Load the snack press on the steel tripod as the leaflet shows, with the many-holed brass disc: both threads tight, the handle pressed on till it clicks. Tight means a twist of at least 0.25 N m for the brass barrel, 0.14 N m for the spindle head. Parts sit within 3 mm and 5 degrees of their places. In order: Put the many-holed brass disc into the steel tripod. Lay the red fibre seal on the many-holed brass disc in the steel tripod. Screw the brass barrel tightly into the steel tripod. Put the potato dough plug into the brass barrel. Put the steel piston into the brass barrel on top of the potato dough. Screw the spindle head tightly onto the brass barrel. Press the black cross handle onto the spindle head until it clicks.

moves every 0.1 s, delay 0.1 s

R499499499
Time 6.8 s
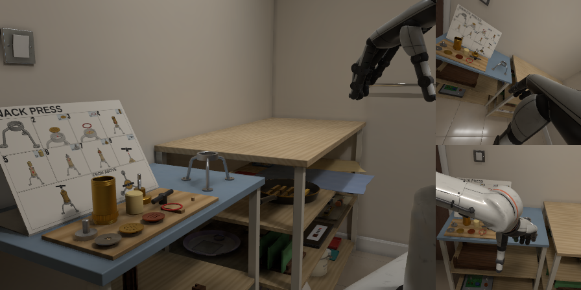C509 R595502456499600500438500578136t521485675i530648677m506649678r482650673l460647646e573418345

Ri499500500m500497500
Ri497500500m500473498r500485502l500497502
Ri494500500m501437479r501441491l502469509
Ri493500499m502423446r502416458l509424494
Rm503443439r503428424l511413455
Rm502476455r501466433l506444432
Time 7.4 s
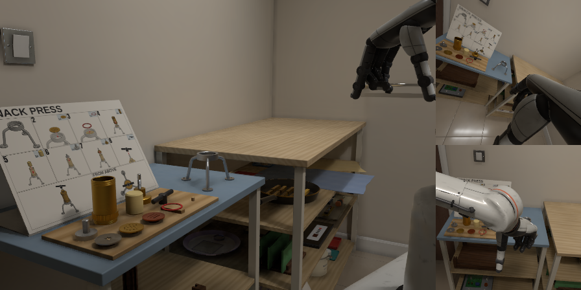C509 R595502456499600500438500578104t521484675i523646677m507574641r484574648l466590651e573418345

Rm501495482r501493464l502483451
Rm500498491r501500491l501500480
Rm500500494r501500497l501502494
Rr501501498 B501498501
Rl500501496 B504492505
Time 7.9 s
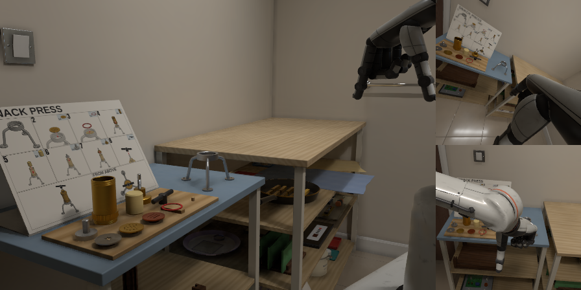C509 R595502456499600500438500578097t521484675i522643678m508562607r486557594l470555587e573418345

Rl500500498 B509483510
B513475515
B518467520
B521461524
B525454528
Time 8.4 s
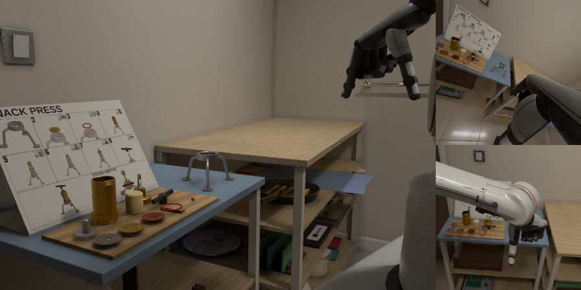C509 R592502471499600500434499575097t521484675i522643678m509562606r486557593l469555585e576418356

R500500500 B528449531
B530446533
B532443535
B533440537
B533440537
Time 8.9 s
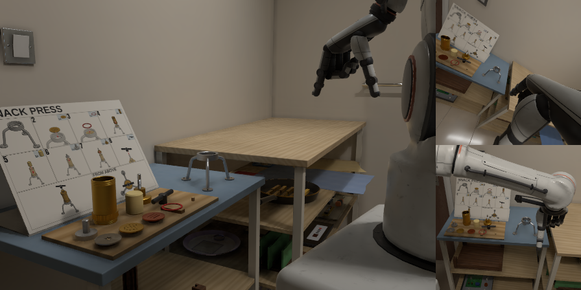C509 R583502504499600500425500566097t521484675i522643678m509562606r486557593l469555585e581418386

B533440537
B533441536
B531444534
B528448532
B525454529
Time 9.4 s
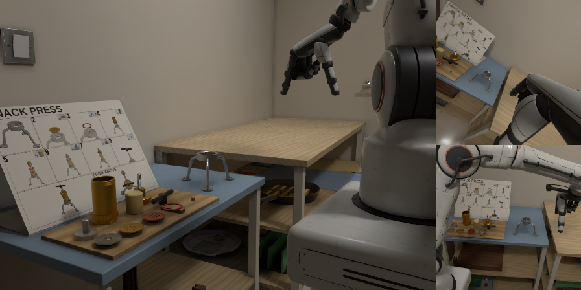C509 R568502539500600499417500555097t521484675i522643678m509562606r486557593l469555585e581418422

B522459526
B519466521
B515473517
B510481512
B505489507
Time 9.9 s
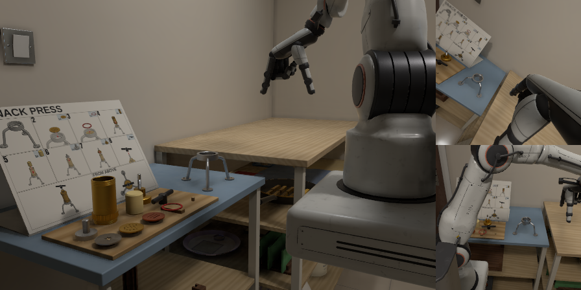C509 R556502558500600499412500548097t521484675i522643678m509562606r486557593l469555585e579418445

hold
hold
hold
hold
R498494497t500501501i499500500
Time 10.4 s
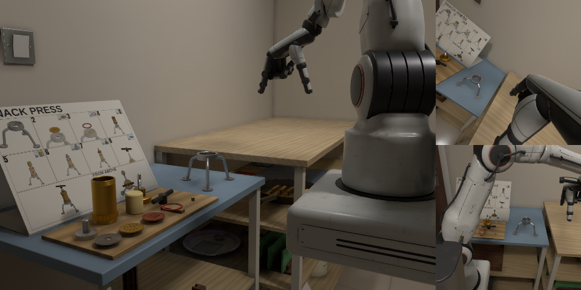C509 R555502559500600500412500547097t521484675i522643678m509562606r486557593l469555585e579418448

R494490492500501500500t500507501i499495500
R485497480500503500500t500511501i500490500
R476510469500505500500t500512501i500489500
R470517462500507500500t500509501i500490500
R468519459501507500500t500506500i500489500
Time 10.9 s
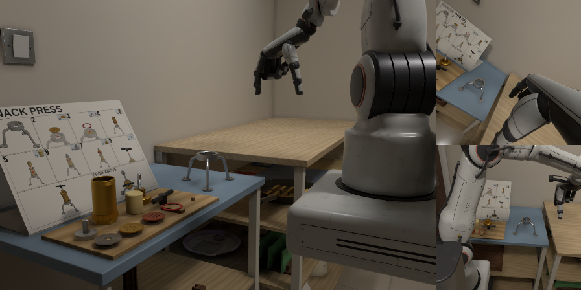C509 R547503550499600499415500553079t521497677i521632678m509562606r486557593l469555585e577414440

R467519458501507500500t500506500i500489500
R467518458500507500500t500508500i500490500
R468518459500507500500t500510500i500489498
R468519459500507500500t500510500i500489492
R467519459500507500500t500510500i501488485
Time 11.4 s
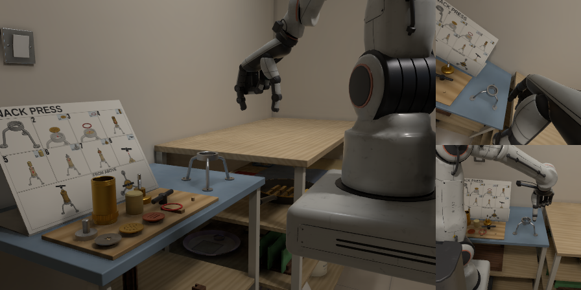C509 R529514528500600500423500564058t521509677i521614677m509562606r486557593l469555585e575410419

R467519458500507501500t500510500i500495491
R468518459500506501500t500509496i500497493
R468518460500506501500t500509490
R472515466500506501500t501509487i500500499
R477513472500505501500t501508501i501494498m500500498r500500499l501500499
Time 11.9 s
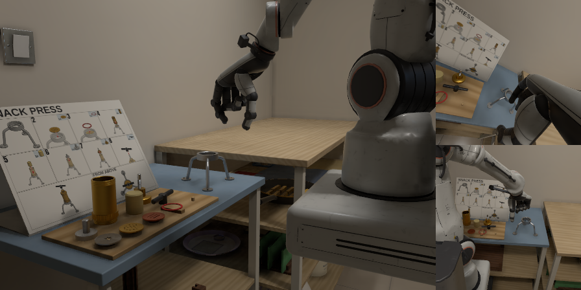C509 R512525506500600500433500574038t522524671i522604663m509562606r486557593l470555585e578410406

R479512474499504501500t500497505i500500499m500500499r499500500l501500500
R481511476499504501500t500500498
R482509478499504501500t499503494i500499500
R483509479500503501500t499514492i501491498m500500496r500501497l500501497
R484510479500503500500t499500494i500501500m500500501r500500501l500501500
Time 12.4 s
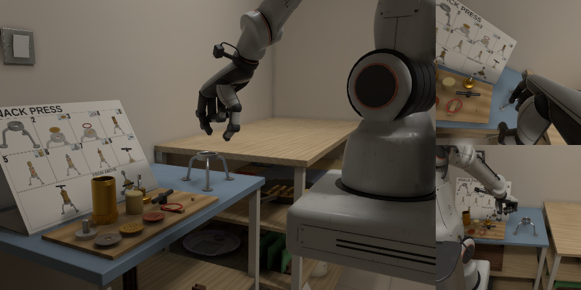C509 R501531493500600500439500579032t522529667i522602662m509562605r485557593l470555585e581410405

R483510478499503500500t500501499i500499499m500499500r500500499l500500499
R482510478499504501500t500491501i499507502m500500502r500500501l501499501
R483511478499504501500t500497499i499504501m500500501r500500501l501499501
R483511478499504501500t500498497
R480513474499505500500
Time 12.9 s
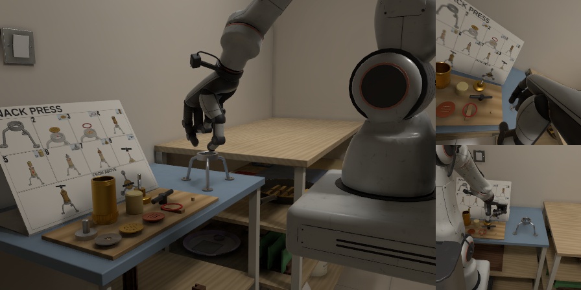C509 R492537481500600500444500583034t522528663i522604663m509562605r486557593l470555584e580410408

R475516468500505500500
R471518464500506501500
R469519461499507501500
R468520460499507500500
R468520460499507500500
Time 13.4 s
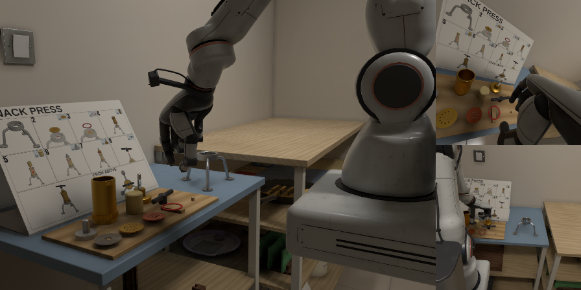C509 R477546463500600501455499589034t522528661i522605663m509562605r486557594l470555585e569410414

R468521460499507501500
R469521460499506501500
R470522462499506500500
R474524466498506500500
R482524477
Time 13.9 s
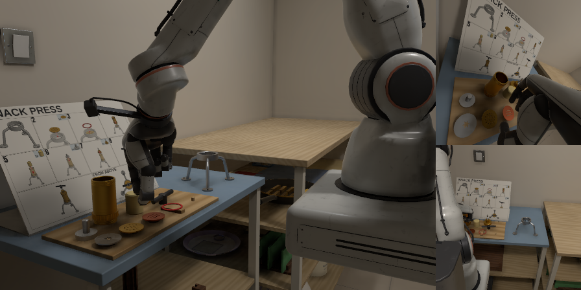C509 R460558441501600501467499594034t522528661i522605663m509562605r486557594l470555585e544415412

R493521490499501501500
R500514499
hold
hold
hold
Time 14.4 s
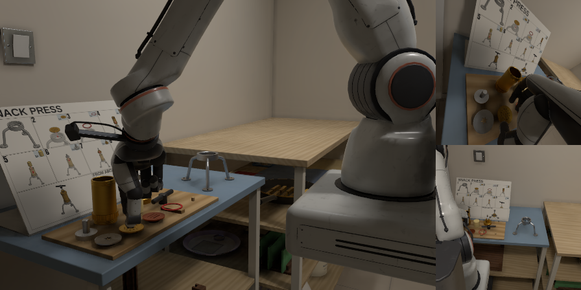C509 R456566437500600501469499595034t522528661i522605663m509562605r486557594l470555585e533420409

hold
hold
hold
R502499501
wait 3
R501500500
R502502500
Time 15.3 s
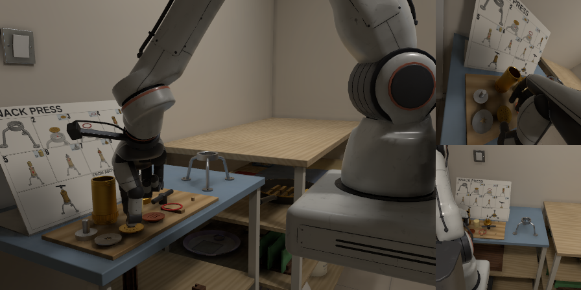C509 R456566437500600500469500595034t522528661i522605663m509562605r486557594l470555585e534420410

R503503501
R503504501
R502504501
R501505500
R501505500499500500500
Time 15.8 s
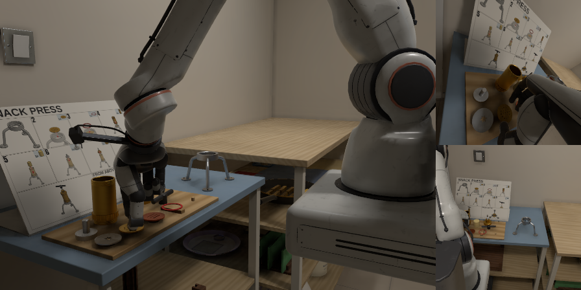C509 R457568437500600500469500595034t522528661i522605663m509562605r486557594l470555585e533421410

R501504500
R501504501500500500500
R501504501
R501504500
R501504500
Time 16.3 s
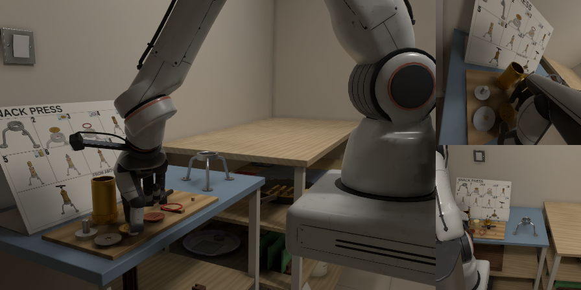C509 R457571437500600500469500595034t522528661i522605663m509562605r486557594l470555585e531422410

R501505500
R501504501
R501499500
hold
hold
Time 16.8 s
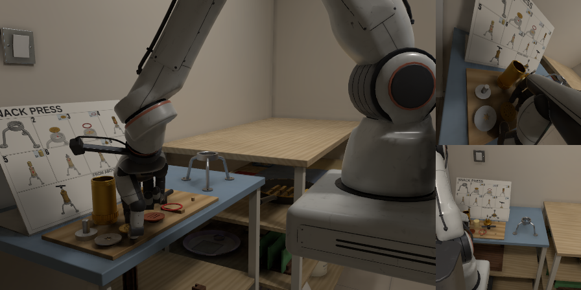C509 R457572437500600500469500595034t522528661i522605663m509562605r486557594l470555585e529423410

hold
Ri500499500
hold
Rt501503495i501497495
R502499501t502508493i502492493
Rt502511494i502489495
R501498501t500499502i500500501
Rt499499503i500500501m500500497r500500497l500501497
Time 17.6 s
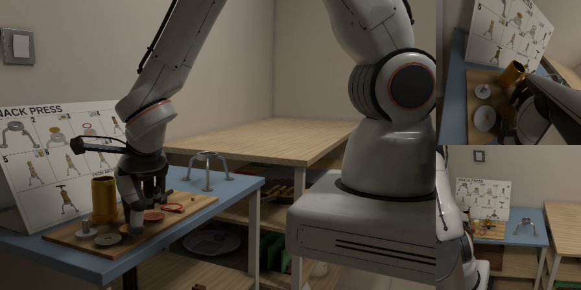C509 R457572437500600500469500595024t523535655i523598657m509562605r486557594l470555585e530423410

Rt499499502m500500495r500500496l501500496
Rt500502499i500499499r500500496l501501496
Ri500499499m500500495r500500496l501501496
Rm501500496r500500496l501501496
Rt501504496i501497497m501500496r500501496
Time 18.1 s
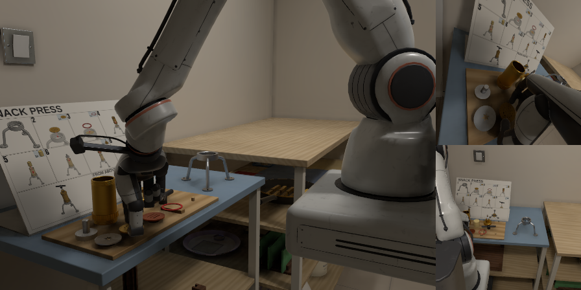C509 R457572437500600500469500595025t523534657i523598657m509562599r486557588l470556579e530423410

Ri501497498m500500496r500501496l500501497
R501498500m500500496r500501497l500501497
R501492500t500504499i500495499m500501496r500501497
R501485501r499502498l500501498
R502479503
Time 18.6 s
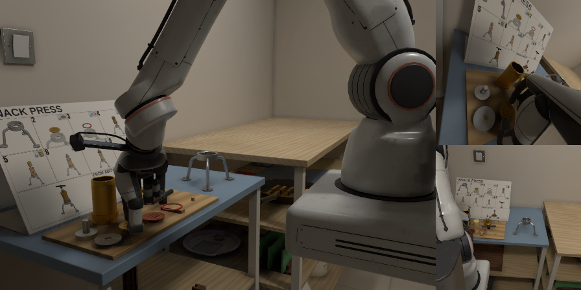C509 R457570437500600500469500595025t523534655i524598656m509562593r486558583l470558575e531422410

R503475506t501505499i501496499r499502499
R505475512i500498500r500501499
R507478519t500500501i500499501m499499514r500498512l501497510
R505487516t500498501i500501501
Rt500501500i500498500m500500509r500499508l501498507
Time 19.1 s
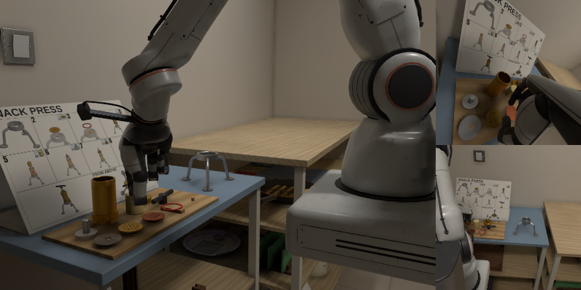C509 R459558443500600500469500595017t524539655i524593656m509561599r486558588l470556579e541417412

R501500500i500499500m500501503r500500503l500500503
Ri500498499m500501500r501500500l501500500
R501499500t500499500i500502500m500500501r500499501l500500501
R499501498t499493500i499508500
R498504494500502500500t496489506i498511506
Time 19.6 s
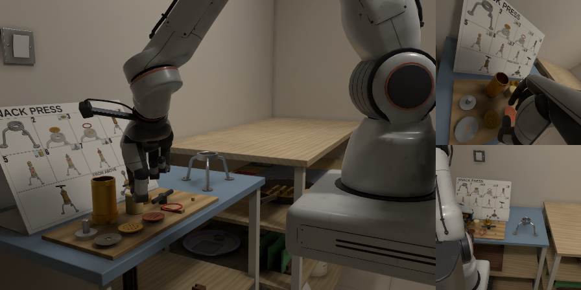C509 R459558444500600500469500595017t524540654i524593656m509562605r486557593l470555584e542416412

R496509490500503500500i498509506
R495514486500504500500i498505505
R495515488t499498503
R499512495500501500500t500499501
R501507499
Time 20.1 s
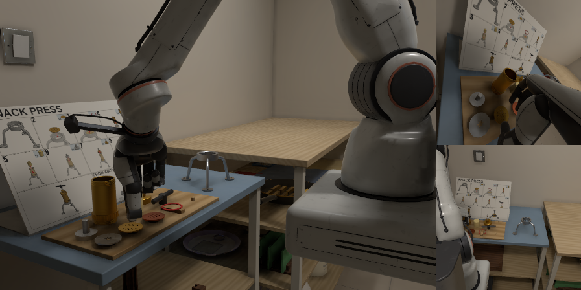C509 R457564438500600500474500597033t520529661i522604662m509562605r486557594l469555584e535420410

R501502500t502500500
Rt501500500
Rt501500500
hold
R501503501
R500507501
R500509501
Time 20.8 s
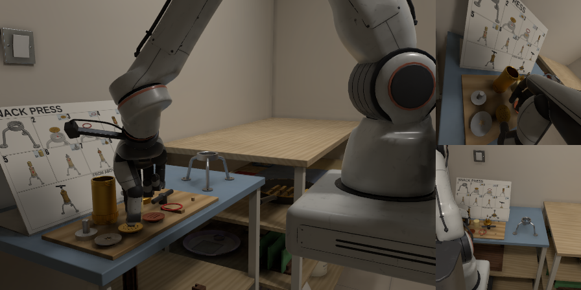C509 R457566438500600500474500597033t522529661i522604662m509562605r486557594l469555584e533421410

R500509500500500501500
R501509500
R502508500
R501504500
R501501500
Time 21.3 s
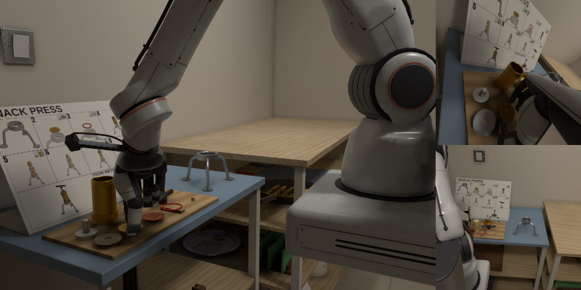C509 R457571438500600500474500597033t522529661i522604662m509562605r486557594l469555584e529423410

hold
Rt500501498i500499498
Rt502506493i502494494
Rt502512494i502489495
Rt501506498i500501500
Rt499500500i500499498m500500499r500501498l501500499
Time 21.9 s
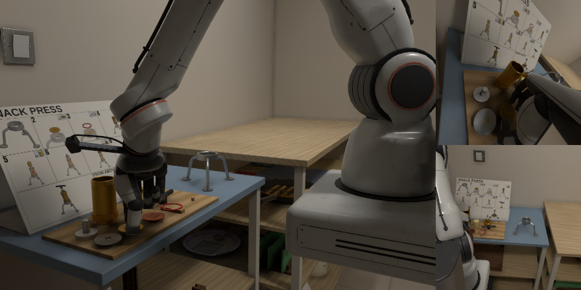C509 R456572438500600500474500597024t524535656i524598658m509562605r486557594l469555584e529423410

Rt500501497i501498497m500500495r500500496l501501496
Rr500500496
Rt501502498m500500495r500500496l501501496
Rt500505499i500496499m500500496r500500496l501501497
Rm500500496r500501496l500501497
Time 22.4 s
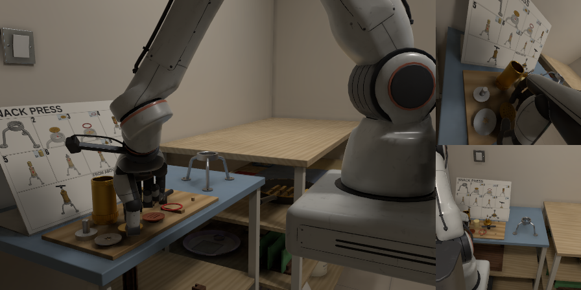C509 R457572438500600500474500597025t523534654i524598656m509562599r486557589l470557580e529423410

Rm500500496r500501496l500501497
Ri501495499m500500496r500501496l500501497
hold
Rt501504499m500501497r500501497l500501498
hold
Rr499502498
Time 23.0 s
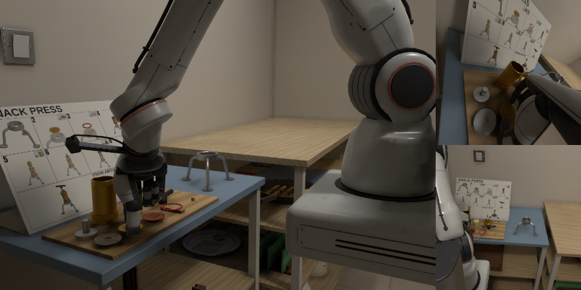C509 R457572438500600500474500597025t523535655i524599657m509562593r486558583l469558575e529423410

R501494501
R501487501
R502480502
R502475504
R504474510
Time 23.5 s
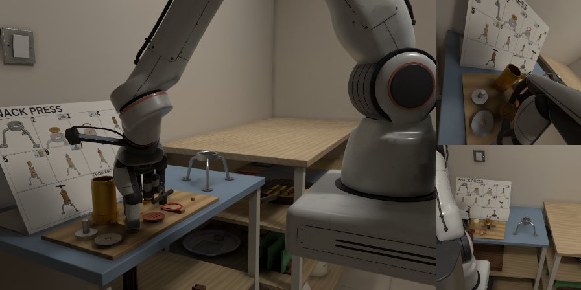C509 R457567438500600500474500597025t524534655i524598657m509563592r485560581l469559574e532421410

R507477517
R511482529
R515486541
R517490548
R519492550
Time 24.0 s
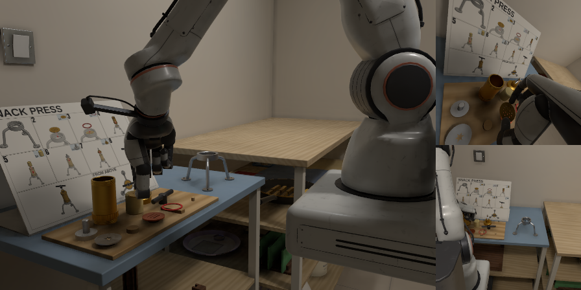C509 R461556451500600499474500597025t524534655i524598657m509563592r485560581l469559574e544416414

R518493550
R519493550
R519493552
R519492551
R519493551
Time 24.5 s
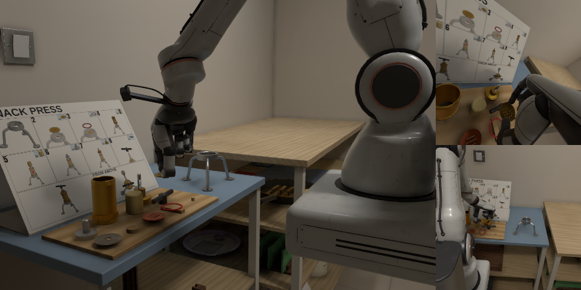C509 R471553478500600499474501596025t524534655i524598657m509563592r485560581l469559574e551414422

R519493551502501500500
R518493551
R518492551
R518492550
R518492550
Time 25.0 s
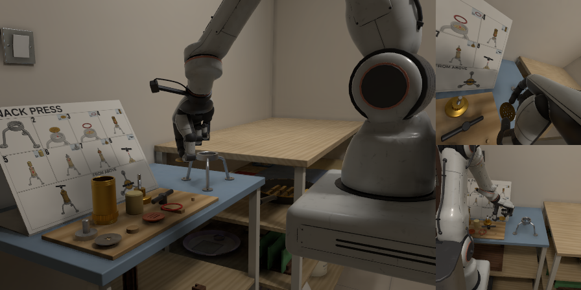C509 R481549506500600499474501597025t524534655i524598657m509563592r485560581l469559574e553414430

R518493551
R519492552
R518492550
R516493546
R512499533
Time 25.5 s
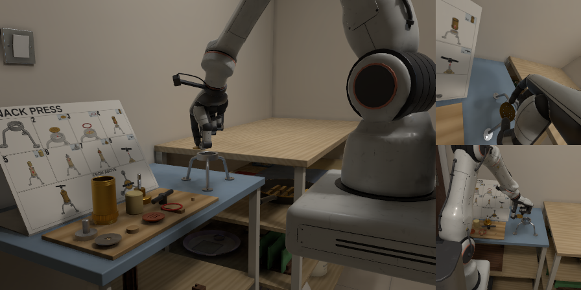C509 R491546533500600499474501597025t524534655i524598657m509563592r485560581l469559574e554417440

R506506517
R502506506t499504499
hold
hold
hold
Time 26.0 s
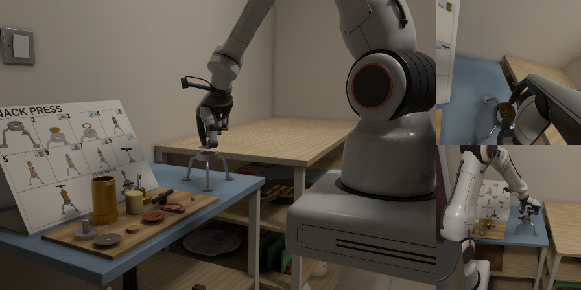C509 R494548543500600499474501597025t523534655i524598657m509563592r485560581l469559574e553420446

R501499500
R501500500
R501503499501500501500
R501506499502500501500
R501507499502500501500
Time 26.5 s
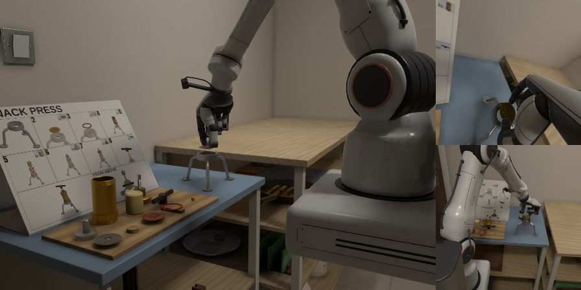C509 R494548543500600500474500597025t523534655i524598657m509563592r485560581l469559574e553420446

R501507498501501501500
R501506498
R501505499
hold
hold
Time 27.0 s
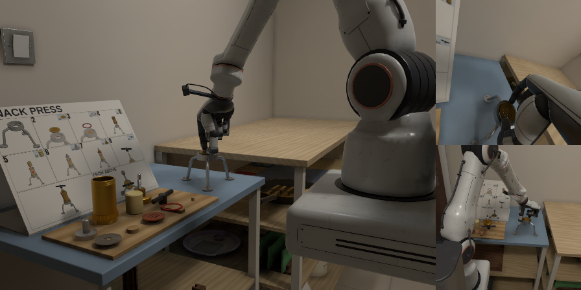C509 R494552543498600502475498597025t523534655i524598657m509563592r485560581l469559574e552421447

hold
hold
R500499499
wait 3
Rt500502500i500498499
Rt500499500i500501500
hold
Rt500498500i500502500
Rt500497500i500503500
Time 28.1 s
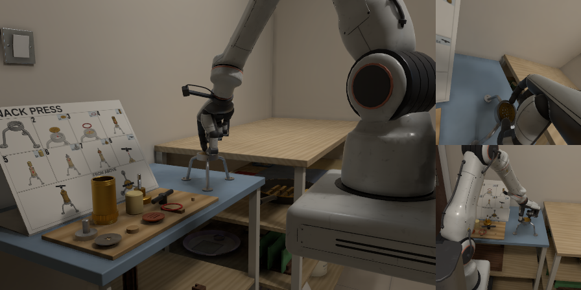C509 R494552543498600502475498597026t523534655i524599657m509563592r485560581l469559574e552421447

hold
hold
Ri500501501
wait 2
R500492499t499497505i499503505m500500501r500500501
R500484497t496497507i498504507m500499506r500499502l501497504
R497476486m500500508r501496505l500498504
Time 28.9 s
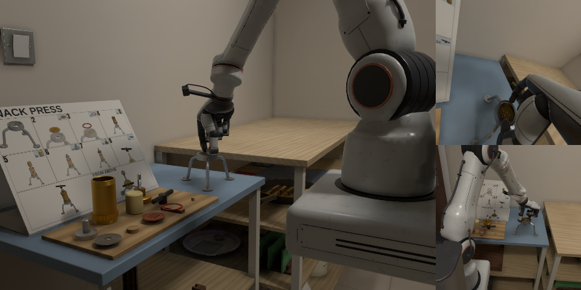C509 R494551543498600502475498597031t523530656i524603658m509563592r485560582l469559574e552420447

R494476473500502500500t498500502i499500501m500500509r501498508
R490489461500503500500m500500507l501498504
R487506452499504499500m500499505r500501505l502498504
R486516448498504499500t502499500r499500503l501498504
R486517448499504499500r499500503
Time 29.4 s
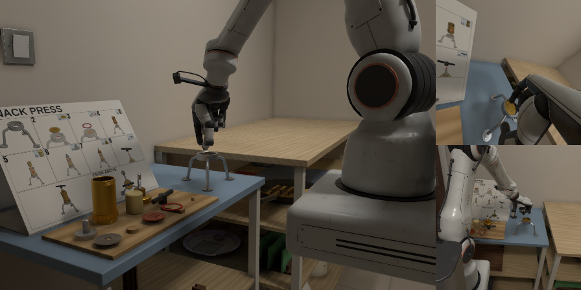C509 R490545527498600503479497598033t520529661i522605663m509562604r487557590l470555581e555415435

R487516448499504500500m500500501l500500502
R488516449498504500500l500501502
R488517449498504499500r500500501
R487517448498504499500
R487517448498504500500
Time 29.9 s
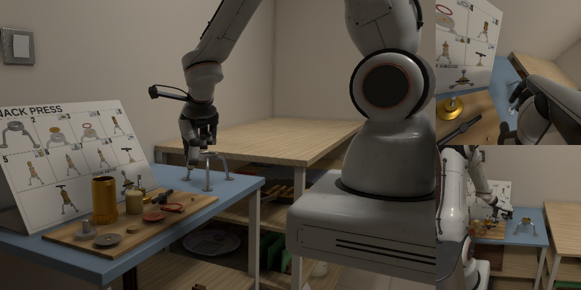C509 R482553500499600502488498599034t522528661i522605663m509562605r486557594l470555584e551415428

R488517449498504500500
R488516452498504499500
R489515458498503499500
R493516472498502500500
R497515487
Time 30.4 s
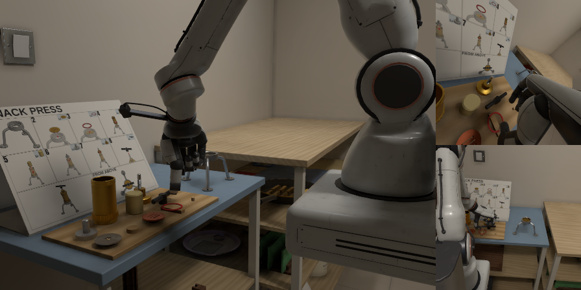C509 R475562474500600502495498600034t522528661i522605663m509562605r486557594l470555585e542417422

R500509496498500500500
hold
hold
hold
R501504501
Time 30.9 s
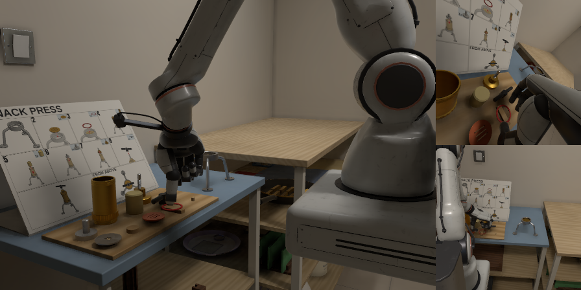C509 R474566470500600500496500600034t522528661i522605663m509562605r486557594l470555585e539418421

R501509502
R501511502499500500500
R501509501
R502508500
R501507499
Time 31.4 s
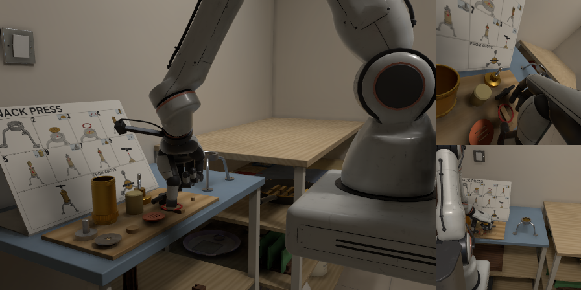C509 R474570471500600499496501600034t522528661i522605663m509562605r486557594l470555585e536420423

R501505499
hold
hold
Rt501503496i501497495
Rt502509493i502492494
Rt502512494i502489495
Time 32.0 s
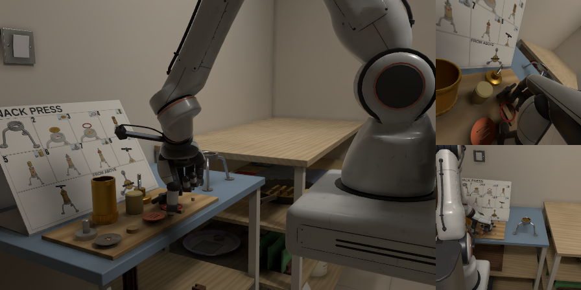C509 R474572471500600499496501600033t522529661i522604662m509562605r486557594l470555585e534421423

Rt500500501i500501500
Rt499498503i500501500m500500497r500500497l501501498
Ri500501500m500499495r500500496l501501496
Rt500501500i500499499r500500496
Rt500501499i500499499m500500495r500500496l500500496
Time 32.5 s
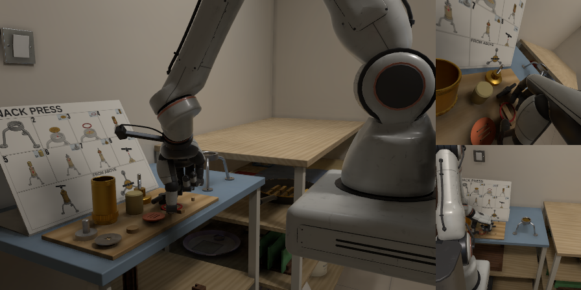C509 R474572471500600499496501600027t522533658i523600658m509562603r486557592l470556583e534421423

Rm500500496r500500496l500501497
Rt501503496i501497499m500500496r500501496l500501497
Rm500501497r500501497l500501497
Rt501502497m500501497r500501498
Rt500503499i500496499m500501498r500502498
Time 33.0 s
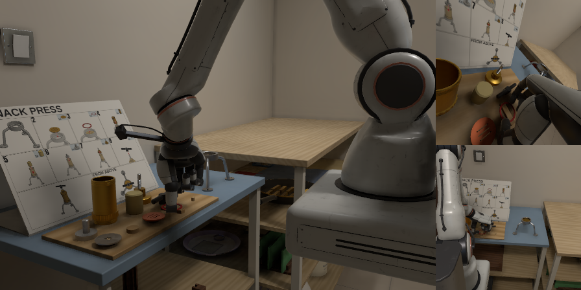C509 R474572471500600499496501600024t523534655i524598657m509561596r486558586l469557577e534421423

hold
hold
R501493501
R501486502
R504482510
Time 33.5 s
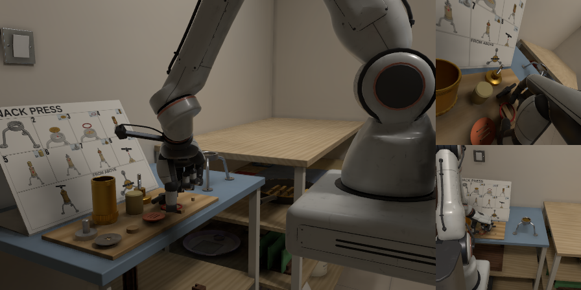C509 R474571471500600499496501600025t523534655i524598657m509562594r486559584l469557576e535421423

R507482520
R510483533
R511483542
R513483546
R514482547
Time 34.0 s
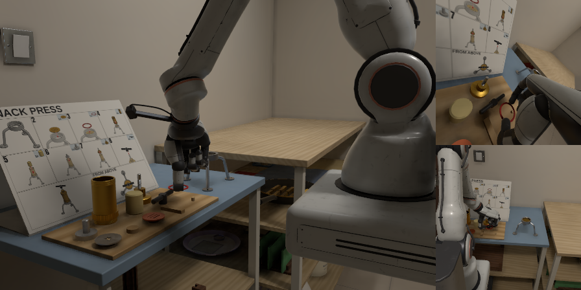C509 R478562484500600499496501600025t523534655i524598657m509562594r486559584l469557576e543417426

R514482548
R513482547
R513482547
R514482546
R514482547502500500500
